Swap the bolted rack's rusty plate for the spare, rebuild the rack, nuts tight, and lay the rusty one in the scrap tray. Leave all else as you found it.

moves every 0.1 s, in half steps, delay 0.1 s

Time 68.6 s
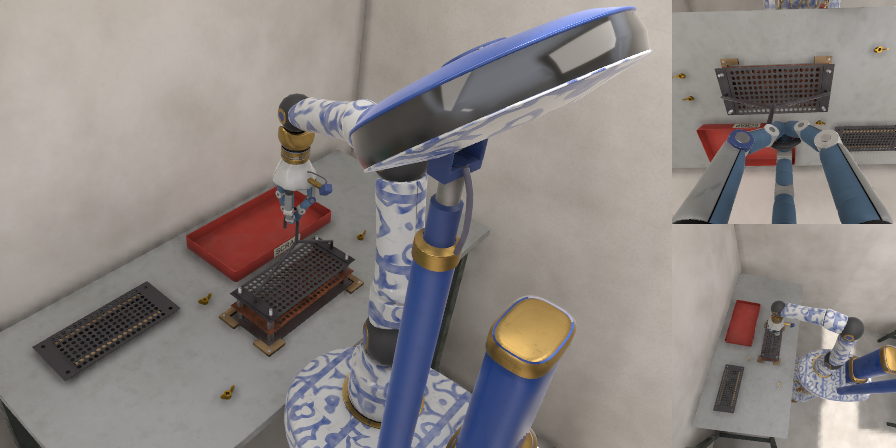C538 R492714526499600500405499470000t500494647i507504647m494504648e536631461

R513482511t500507496i492495495m508495495
R516482516t500511495i488492493m513492492
R518482516t500514493i484490490m517490489
R515486512t500513493
R509486509
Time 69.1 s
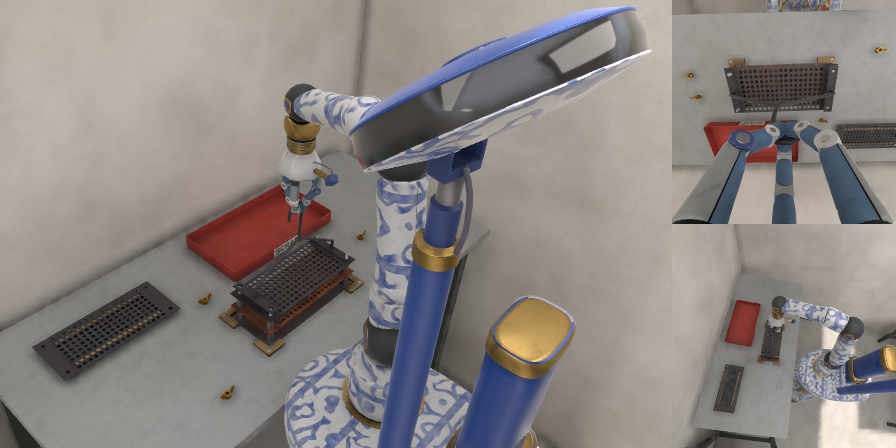C538 R496710529499600500405499470000t500495647i506504647m494504647e536631461

R506476505
R502464502
R496456496
R491456491
R480464480
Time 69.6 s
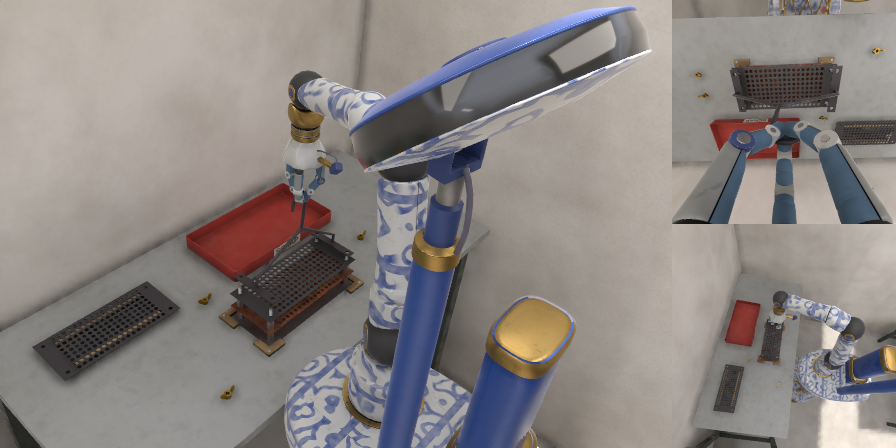C538 R497703530499600500405499470000t500495647i506504647m494504647e537631460

R469472467
R457478453
R448484444
R444488438
R441492433
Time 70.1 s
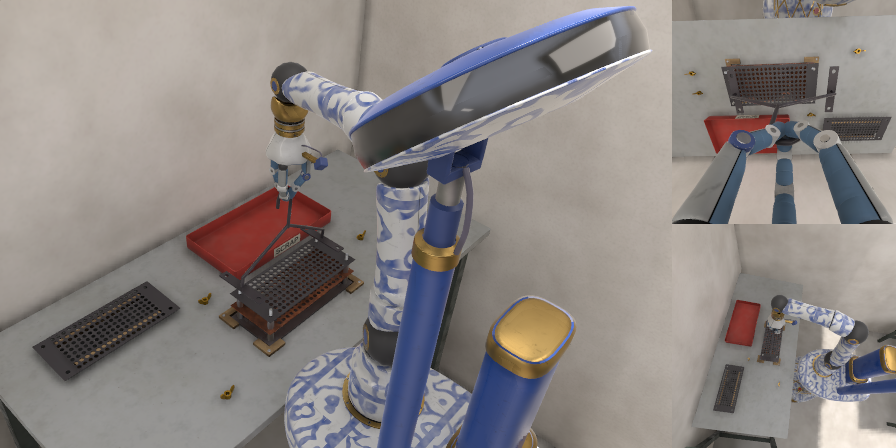C538 R488696521499600500405499470000t500495647i506504647m494504647e536630455

R439496433498502500500
R441498435
R441498435
R441498435
R439500435
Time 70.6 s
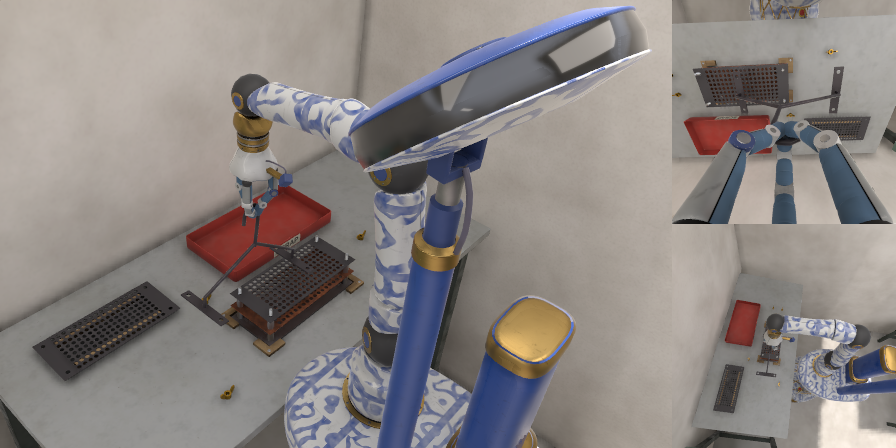C538 R472695503500600499404500470000t500495647i506504647m494504647e534629451

R439502435
R441504433
R441504433
R441506435
R440508437
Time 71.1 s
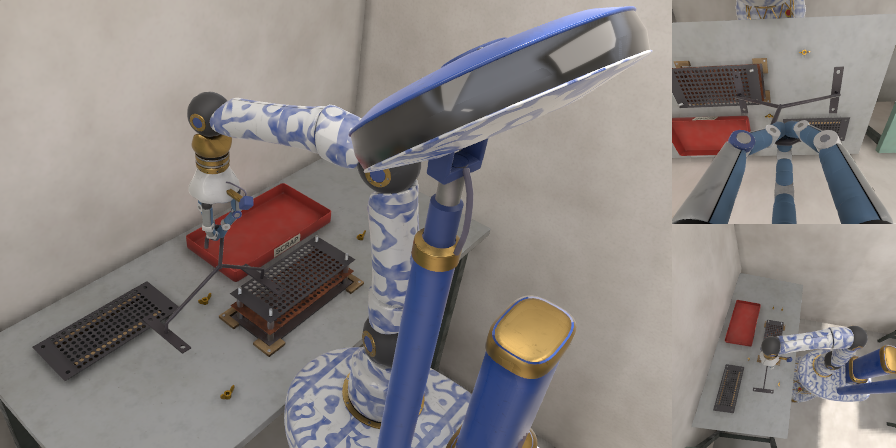C538 R456697486500600499404500470000t500495647i506504647m494504647e530630453

R441510435e471510527
R441512435500502500500
R442514437
R443518435
R444524438
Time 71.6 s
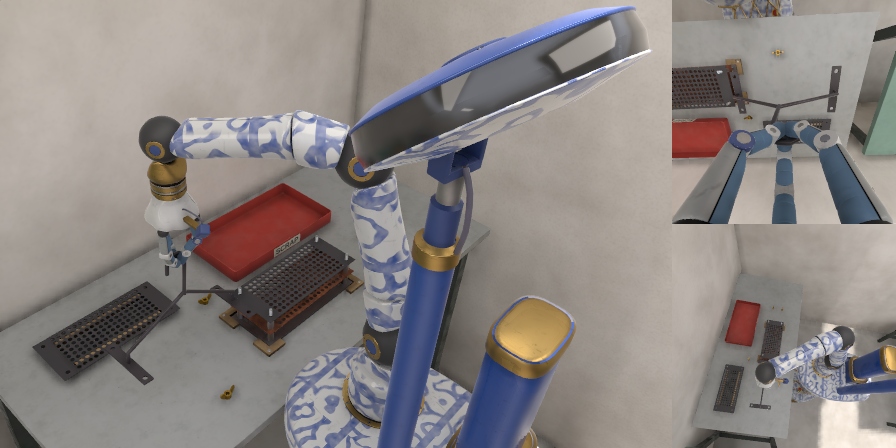C538 R441700469501600500404501471000t500495647i506504647m494504647e520633459

R446532440
R448540444
R453550449
R462558460
R473566469500500502500
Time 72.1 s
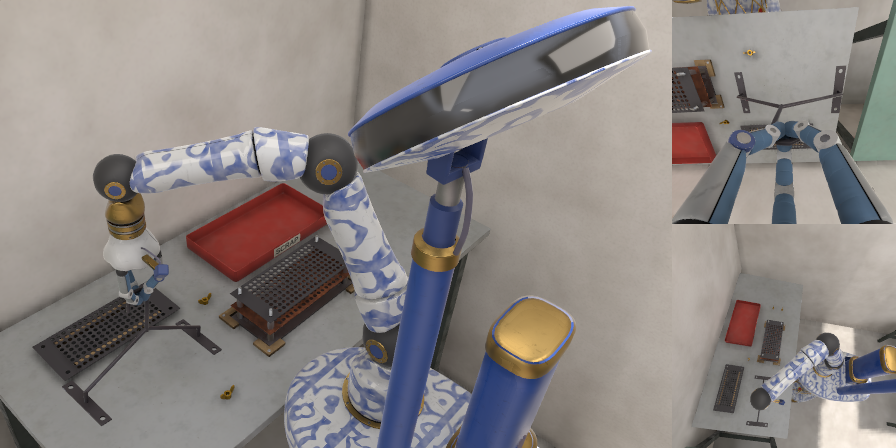C538 R427710453501600500404501471000t500495647i506504647m494504647e506639462

R486564480
R493556489
R498544498
R500534500
R496526496
